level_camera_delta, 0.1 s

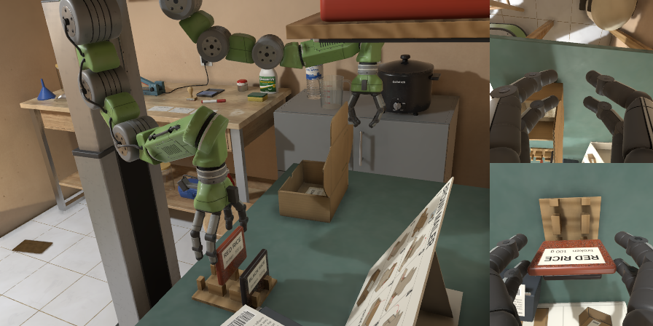R -99 541 817, 1 100 0, 48 0 88, 103, tips 19 -59 146, 18 59 147, -18 61 146, -18 -62 146. L 333 497 1351, -8 98 -16, 91 0 -41, 32, tips 18 24 147, 18 -24 146, -18 -24 147, -18 24 147. Base. Camera 672, -4 41 91, 100 9 0

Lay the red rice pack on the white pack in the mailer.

R511457513499500498499t500500500i500500499m500494501r500505501 L500500500500500500499t500500500i500500501m500500501r500500501 B500500500
